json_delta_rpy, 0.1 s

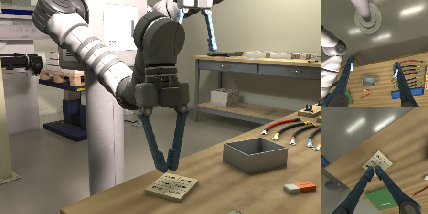R 590 -396 52, 14 -9 -99, 49 87 -1, 4. L 416 -12 266, 0 0 -100, 49 87 0, 124. Camera 931 -880 299, -58 79 -22, 80 60 1

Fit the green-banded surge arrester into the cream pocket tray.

{"right": {"position": {"x": 0.2, "y": 0.1, "z": -4.1}, "grip": 0.06}}
